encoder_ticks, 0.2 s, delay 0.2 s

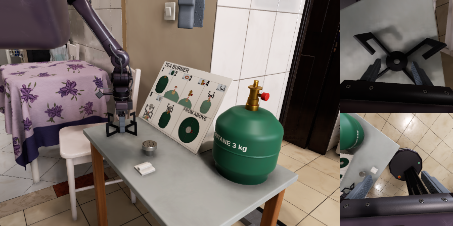R joints 150 29 -117 132 -57 41 -132, 323 -79 452, 0 0 -100, -56 -83 0, 110. L joints 64 78 -120 88 -34 -3 -90, 298 489 22, -1 0 -100, 17 99 0, 68. Torso joints 789. Camera 147 -447 450, 34 87 -36, 94 -35 4
3759,2375,715,3555,1401,2518,541,110,2774,2931,681,3046,1658,2009,1028,68,789

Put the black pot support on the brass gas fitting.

3761,2375,716,3554,1400,2522,541,110,2768,2913,667,3027,1678,2016,1034,68,787
